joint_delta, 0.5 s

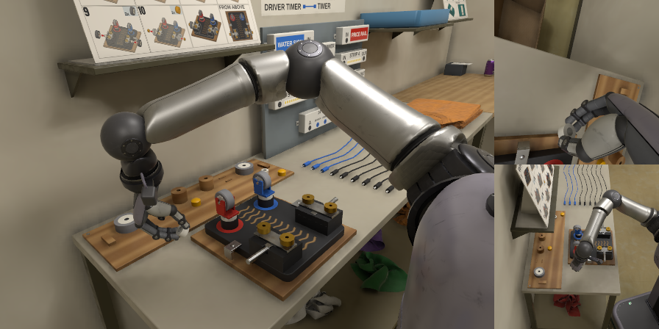R joints 123 27 55 89 -73 -84 22, 486 -125 89, -47 -51 -72, 74 21 -64, 15, tips 13 25 104, 20 52 105, 5 52 105, -8 36 47. Torso joints 703. Base. Camera 154 268 426, 40 -82 -40, -91 -42 -5

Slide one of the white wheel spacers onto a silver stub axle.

R429246425502644309282486t501510497i499496499m500495498r500499501 B500500500
